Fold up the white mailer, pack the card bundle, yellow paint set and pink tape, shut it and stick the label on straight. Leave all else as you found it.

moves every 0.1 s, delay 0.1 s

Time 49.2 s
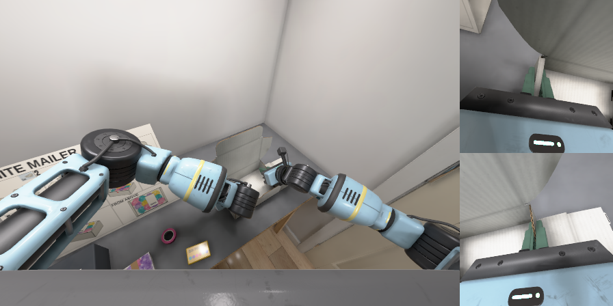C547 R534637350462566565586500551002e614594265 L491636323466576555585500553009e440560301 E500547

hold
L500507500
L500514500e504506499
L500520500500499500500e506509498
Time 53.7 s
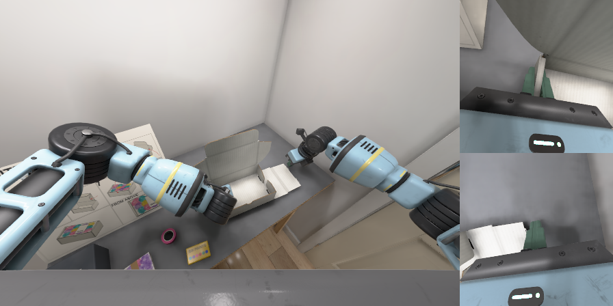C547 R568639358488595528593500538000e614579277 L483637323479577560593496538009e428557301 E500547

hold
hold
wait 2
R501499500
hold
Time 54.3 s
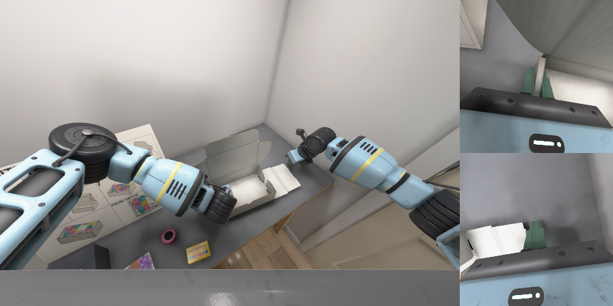C547 R568639358488595528593500538000e614579277 L483637324479577561593496538009e428557301 E500547

hold
hold
R497504499
R494507498
R492506497 L500501499
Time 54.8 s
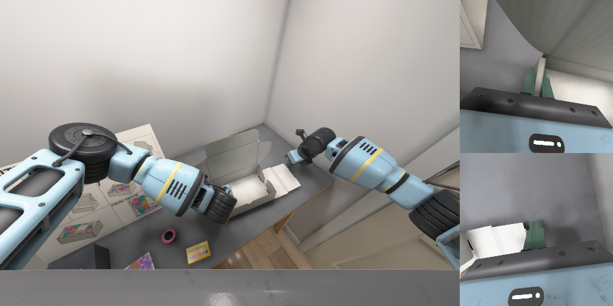C547 R567640358488595528593500538000e614579277 L483637324479577561593496538009e428557301 E500547

R492501497
R495495498e501496502
R497490499e503493502 L500500500
R495480498500499500500
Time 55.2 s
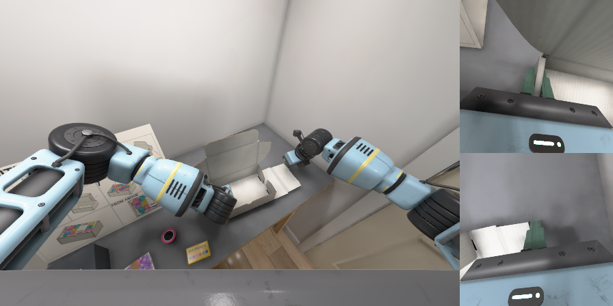C547 R565640357488595528593500538000e613579277 L483637323479577560593496538009e428557301 E500547

R493472497
R490472496502500501500
R489476495505500502500 L501500501500500501500
R487480494509500504500 L501500501500501502500
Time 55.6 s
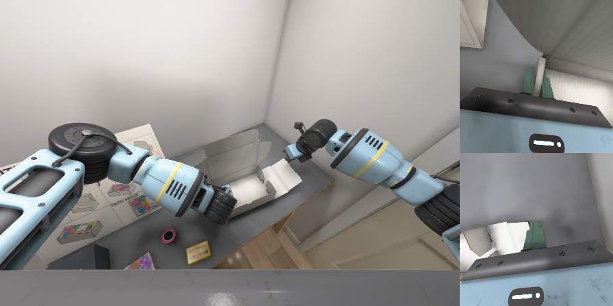C547 R562629356488595530592500538000e615576278 L483637323479577560592496538009e428557301 E500547

R485481494512500505500 L501500501500500502500
R483482493515500506500 L501500500500500502500
R481482492516500507500 L501500500
R477483489514500506500
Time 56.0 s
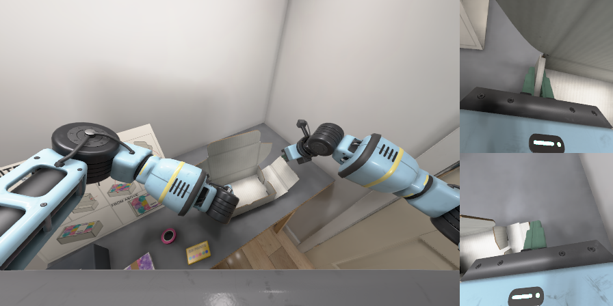C547 R555619353480585549593500538000e620576273 L483637323476577559593500537009e429557301 E500547

R474484488511500504500 L501500501501500500500
R470488488506500502500
R469493488 L500500501
R470497489e486504512
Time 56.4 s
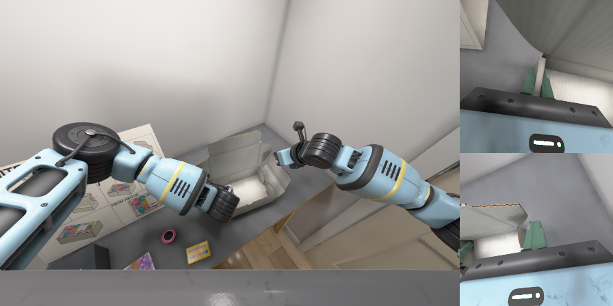C547 R543612348476576560593500538000e620579271 L483637323476577559593500537009e430557301 E500547

R473500490499500500512
R475504490
R478510491500500500528
R485514494
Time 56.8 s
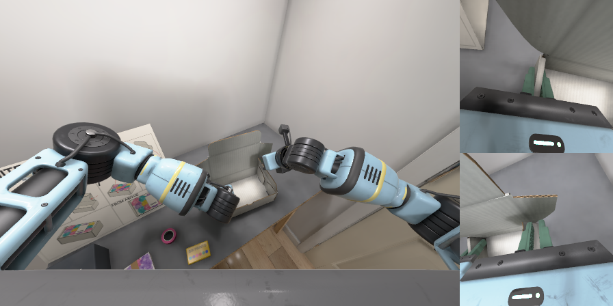C547 R531613343476577560593500538018e614582276 L483637323476577559593500537009e430557301 E500547

R491517496500499501540
R499520500499497503540
R505522503497494506521
R503521503496492508500
